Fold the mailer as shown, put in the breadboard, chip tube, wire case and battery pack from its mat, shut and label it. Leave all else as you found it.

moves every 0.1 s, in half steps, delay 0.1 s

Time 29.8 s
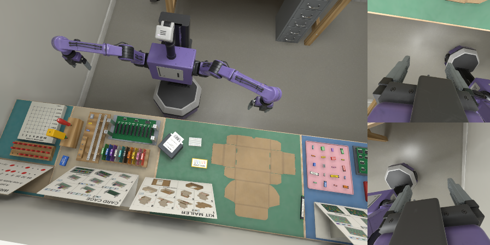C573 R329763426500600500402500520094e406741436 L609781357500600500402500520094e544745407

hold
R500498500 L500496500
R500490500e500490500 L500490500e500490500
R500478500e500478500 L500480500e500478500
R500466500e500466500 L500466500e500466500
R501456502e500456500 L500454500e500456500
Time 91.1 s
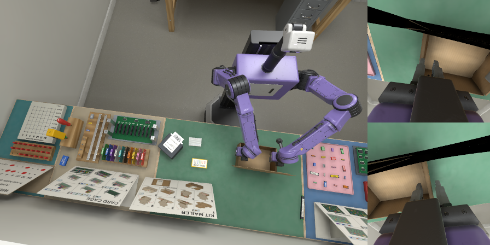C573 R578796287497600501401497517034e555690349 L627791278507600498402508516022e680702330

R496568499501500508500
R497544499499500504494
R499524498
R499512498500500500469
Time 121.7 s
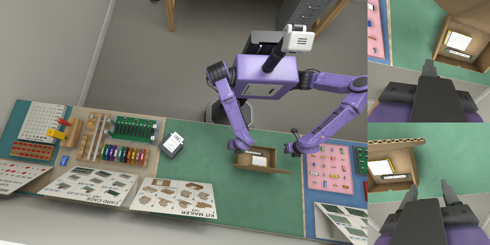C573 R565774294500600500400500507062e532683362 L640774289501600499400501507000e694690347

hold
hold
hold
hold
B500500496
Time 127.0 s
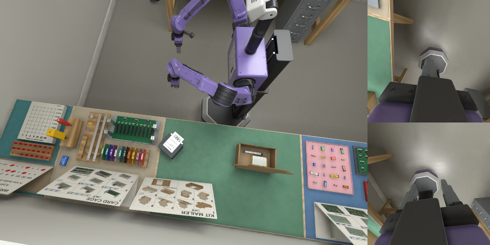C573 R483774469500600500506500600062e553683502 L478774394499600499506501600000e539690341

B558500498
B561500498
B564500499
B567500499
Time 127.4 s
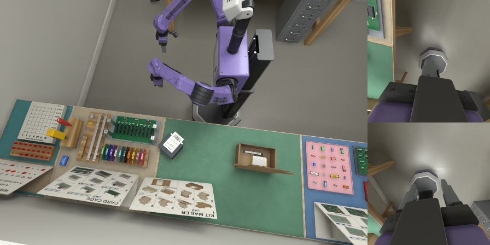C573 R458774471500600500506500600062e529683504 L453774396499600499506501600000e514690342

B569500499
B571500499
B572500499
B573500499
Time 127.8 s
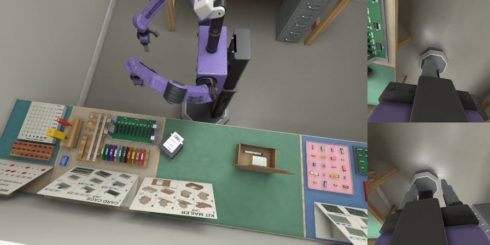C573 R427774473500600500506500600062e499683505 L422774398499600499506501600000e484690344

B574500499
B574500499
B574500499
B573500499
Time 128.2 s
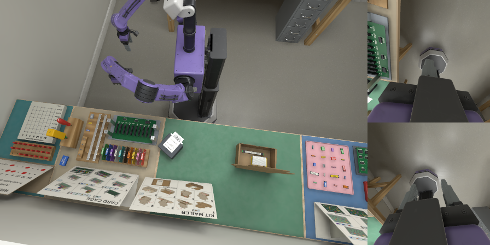C573 R395774475500600500507500600062e467683507 L390774400499600499507501600000e452690346

B572500499
B570500499
B568500500
B565500500
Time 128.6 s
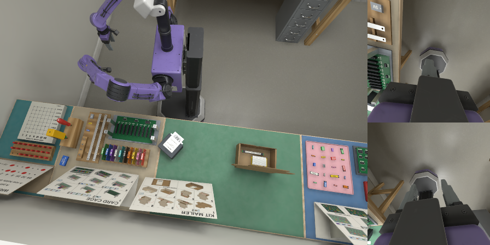C573 R364774477500600500507500600062e436683510 L359774402499600499507501600000e421690348

B562500500
B559500499
B556500499
B552500500
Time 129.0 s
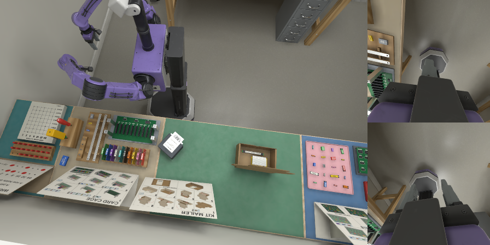C573 R337774479500600500507500600062e409683511 L332774404499600499507501600000e393690350

B547500500
B543500500
B538500500
B533500500
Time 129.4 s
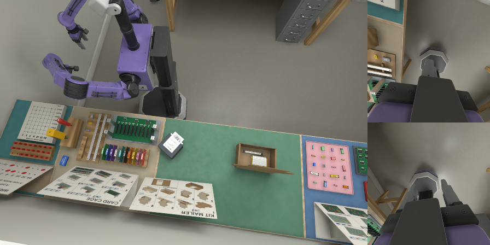C573 R317774480500600500507500600062e388683513 L312774405500600499507501600000e372691351

B527500499
B522500499
B517500500
B511500501
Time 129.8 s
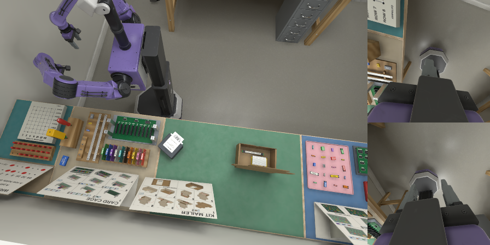C573 R306774481500600500507500600062e376683513 L301774406500600499507501600000e360691352

B505500501
hold
hold
hold
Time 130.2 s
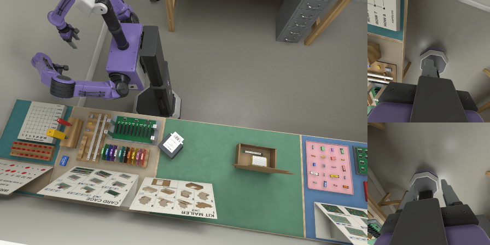C573 R304774481500600500507500600062e373683514 L299774407499600499507501600000e356691353

hold
L499486479500508500540 B500500500
L500470458500516500540
L501448427500526500540
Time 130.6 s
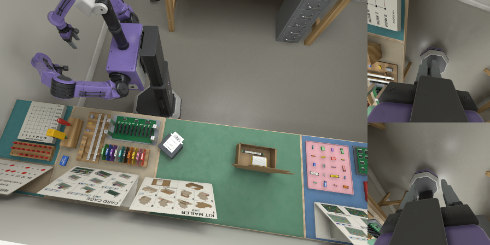C573 R304774481500600500507500600062e373683514 L299773405499600499509501600027e357690352

L502432406500534500523
L501422391500540500500e547520419
L500420387500542500500e548524421
L498418384499542498500e544528429
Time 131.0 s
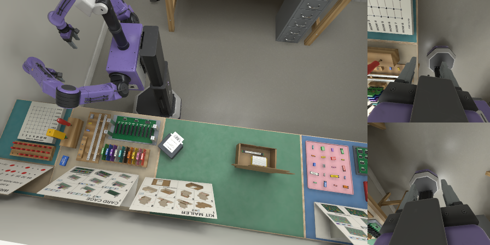C573 R304774481500600500507500600062e373683514 L299762390499600500528500596063e364692341

L500418383497542499500e541530436
L500420383497544499500e529544434
L501422380497546499500e518558432
L499432375497548499500e510570433
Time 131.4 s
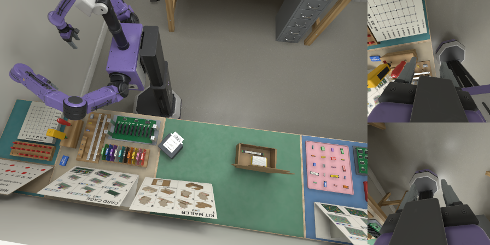C573 R304774481500600500507500600062e373683514 L299749372499600500550500587063e370697329

L499444368499550498500e511564443
L499460362500552500500e515556452
L498470360498556501500e516548462
L500482358498558501500e514546467
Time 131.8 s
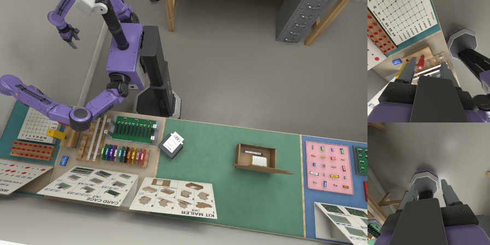C573 R304774481500600500507500600062e373682514 L299740351499600501572500569063e373708319

L500490358497560499500e511544473
L499494356497560499500
L499496356497562499500
L499498356497562499500
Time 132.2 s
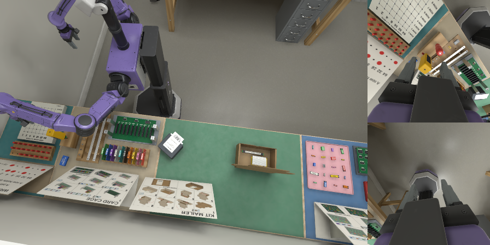C573 R304774481500600500507500600062e373683514 L298738328500600501591500542063e375715314

L500496358498562501500
L500500358498560501500
L500506358498560501500
L500528366497556499500
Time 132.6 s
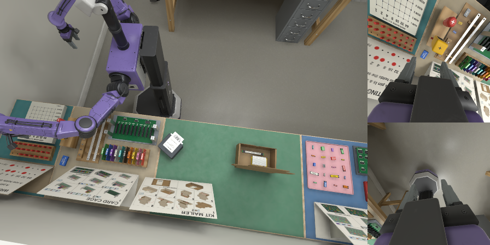C573 R304774481500600500507500600062e373683514 L298738305500600501600500508063e374719313

L500556381497552499500
L500590411497540499500
L499614439498528501500
L497630463498518501500
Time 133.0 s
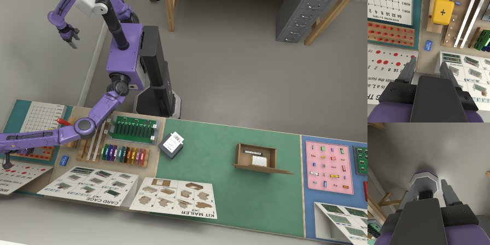C573 R304774481500600500507500600062e373683514 L298747287501600500598500481063e371724312

L498636477498512501500
L499640485498510501500
L498642490
L499642492501506502500
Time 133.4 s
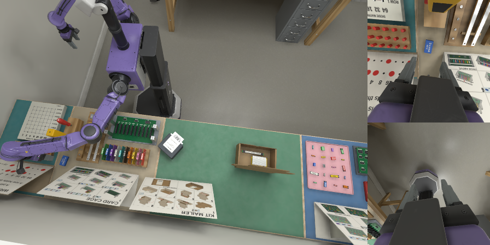C573 R304774481500600500507500600062e373683514 L298769283501600500597499474063e374734308

L500636494501504502500
L501616496
L499588498
L500554500
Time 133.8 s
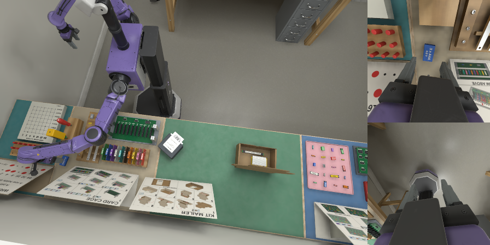C573 R304774481500600500507500600062e373683514 L298791282500600500596500472063e377740306

hold
hold
hold
hold
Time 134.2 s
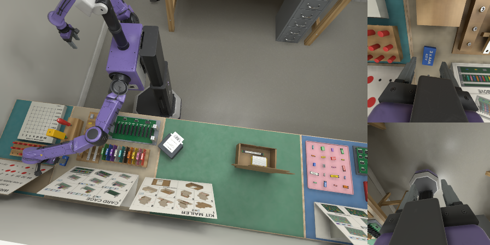C573 R304774481500600500507500600062e373683514 L298796282500600500596500472063e378741306

L499518498500498500500
L499538498500496500500
L501556497500494500500
L499562498
L499552498
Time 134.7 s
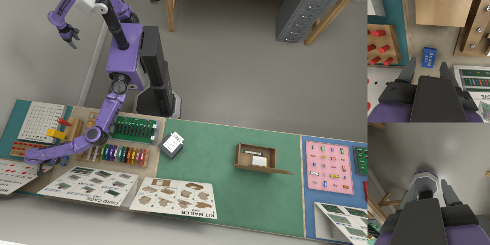C573 R304774481500600500507500600062e373683514 L297800281500600500596500474063e378742306

L500538500
hold
L501510502500500500469
hold
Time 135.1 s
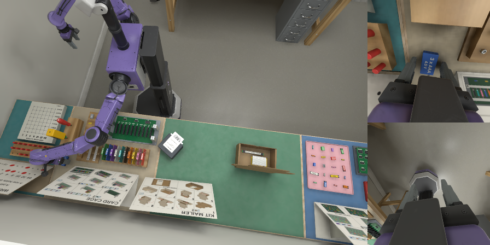C573 R304774481500600500507500600062e373683514 L297808281500600500597500474063e377742306

L500504500
hold
L500498500
L500482500
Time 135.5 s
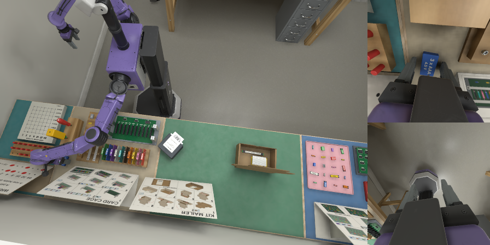C573 R304774481500600500507500600062e373683514 L297808281500600500597500475052e377743306

L500462500
L500436500
L501416502500500500495
L501402502
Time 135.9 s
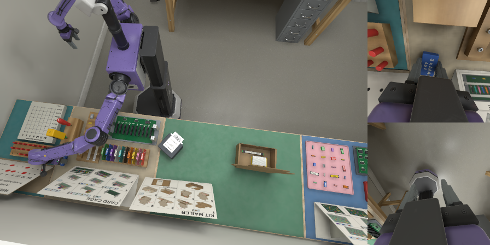C573 R304774481500600500507500600062e373683514 L297804281500600500597500475036e377742306

L502402499
L502414499
L500434500
L500460500
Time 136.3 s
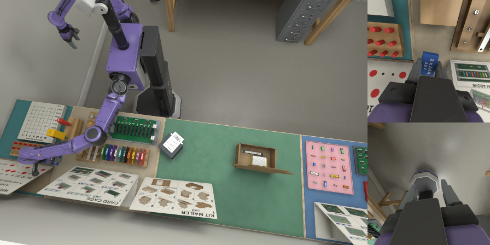C573 R304774481500600500507500600062e373683514 L298788281500600500597500475036e377739306

hold
hold
hold
hold
